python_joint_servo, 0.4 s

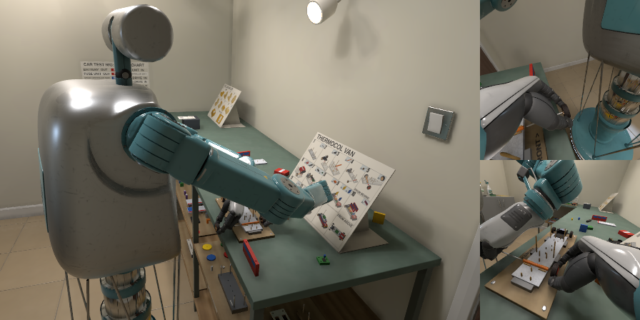R joints 62 17 -69 45 115 -77 -54, 462 -67 29, -54 21 -82, 24 97 9, 12, tips 15 28 125, 15 66 126, 7 44 67. L joints 64 10 -87 74 107 -74 -37, 306 -28 28, -52 21 -83, 24 97 9, 14, tips 15 -26 126, 17 -66 126, 7 -44 67. Torso joints 360. Base. Camera -147 -810 600, 52 78 -35, 84 -54 4
right.servo_j([1.082, 0.302, -1.203, 0.791, 2.012, -1.347, -0.936])
right.gripper.move(0.012)
right.move_thumb(0.015, 0.028, 0.125)
right.move_index(0.015, 0.066, 0.126)
right.move_middle(0.007, 0.044, 0.067)
left.servo_j([1.118, 0.180, -1.521, 1.291, 1.865, -1.289, -0.642])
left.gripper.move(0.014)
left.move_thumb(0.015, -0.026, 0.126)
left.move_index(0.017, -0.066, 0.126)
left.move_middle(0.007, -0.044, 0.067)
torso.move(0.360)
base.move(0.000, 0.000, 0.000)

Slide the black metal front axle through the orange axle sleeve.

right.servo_j([1.082, 0.301, -1.203, 0.790, 2.012, -1.348, -0.936])
right.gripper.move(0.000)
right.move_thumb(0.015, 0.035, 0.123)
right.move_index(0.016, 0.059, 0.124)
left.servo_j([1.121, 0.179, -1.523, 1.293, 1.853, -1.281, -0.643])
left.gripper.move(0.011)
left.move_thumb(0.014, -0.028, 0.126)
left.move_index(0.017, -0.064, 0.126)
left.move_middle(0.007, -0.044, 0.066)
